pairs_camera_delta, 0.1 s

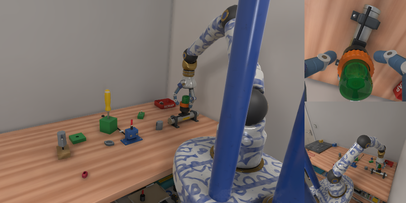R 178 7 1158, -4 94 35, -46 -33 83, 67, tips 0 -42 146, 36 21 147, -36 21 147. Base. Camera 506, 4 -94 -34

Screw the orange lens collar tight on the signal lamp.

position x=+0 y=+0 z=+0 rotation rx=+1.0 ry=-24.3 rz=-9.3 grip=+1 thumb thumb_x=+0 thumb_y=+1 thumb_z=+1 index index_x=+0 index_y=-1 index_z=+0 middle middle_x=+0 middle_y=+0 middle_z=+0 | base forward=+0 left=+0 turn_left=+0.0
